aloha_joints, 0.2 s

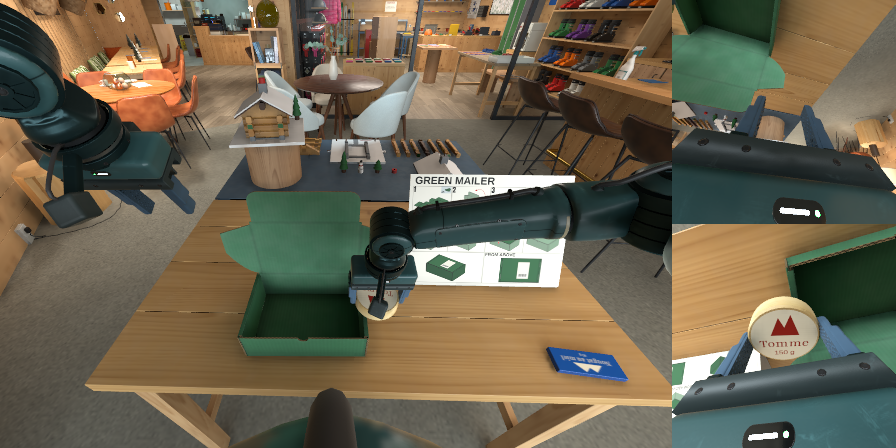R joints 93 29 -109 109 76 -72 84, 436 -91 134, 17 -2 -99, 3 100 -2, 88. L joints 116 62 -91 124 90 -90 62, 430 240 373, 43 0 -90, 0 100 0, 50. Torso joints 449. Base. Head -1 39. Camera 115 -1 588, 78 -1 -63, -2 -100 0
[2.028, 1.088, -1.589, 2.169, 1.570, -1.566, 1.080, 0.46, 1.618, 0.510, -1.904, 1.896, 1.330, -1.260, 1.472, 0.80, 0.449, 0.000, 0.000, 0.000, -0.016, 0.681]

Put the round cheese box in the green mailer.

[2.027, 1.089, -1.590, 2.170, 1.568, -1.563, 1.080, 0.46, 1.591, 0.316, -1.868, 1.755, 1.354, -1.280, 1.522, 0.75, 0.450, 0.000, 0.000, 0.000, -0.016, 0.681]
